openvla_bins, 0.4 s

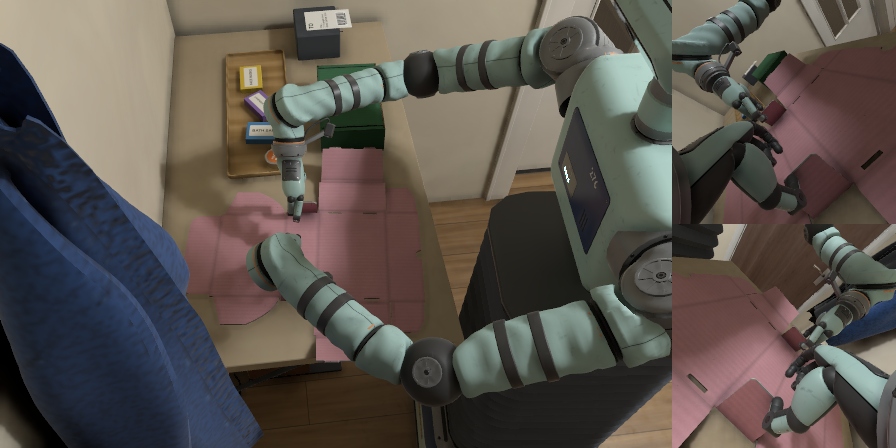R -76 -29 1217, 0 61 80, 0 80 -61, 19, tips 13 18 90, 14 63 91, 5 36 63. L -78 82 1139, 0 58 81, 0 81 -58, 20, tips 14 -17 91, 14 -63 91, 5 -37 62. Base. Camera 1881, -1 -59 -80

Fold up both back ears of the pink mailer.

128 142 126 81 129 127 72 128 126 129 128 128 128 128 128 128 128 121 141 175 129 127 67 128 130 129 128 128 128 128 128 128 128 128 128
